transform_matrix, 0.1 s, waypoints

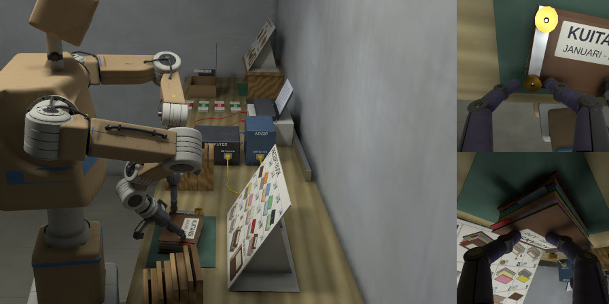R 314 -14 65, 54 36 -76, -55 84 0, 33, tips 0 -24 146, 0 25 147. L 319 129 77, 0 -1 -100, -7 -100 1, 32, tips 0 24 145, 0 -24 146. Base. Camera 192 -1340 859, 19 91 -37, 98 -19 2
right matrix: -0.638 -0.548 0.541 0.314 -0.414 0.837 0.358 -0.014 -0.649 0.004 -0.761 0.065; gripper: 0.033; thumb: 0.000 -0.024 0.146; index: 0.000 0.025 0.147
left matrix: 0.997 -0.073 -0.005 0.319 -0.073 -0.997 -0.005 0.129 -0.004 0.006 -1.000 0.077; gripper: 0.032; thumb: 0.000 0.024 0.145; index: 0.000 -0.024 0.146
base: 0.000 0.000 0.000

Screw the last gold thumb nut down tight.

right matrix: -0.636 -0.553 0.538 0.312 -0.425 0.833 0.354 -0.015 -0.644 -0.003 -0.765 0.061; gripper: 0.035; thumb: 0.000 -0.025 0.146; index: 0.000 0.027 0.148
left matrix: 0.714 0.700 0.000 0.319 0.700 -0.714 -0.002 0.129 -0.001 0.001 -1.000 0.077; gripper: 0.033; thumb: 0.000 0.025 0.146; index: 0.000 -0.025 0.146
base: 0.000 0.000 -0.001
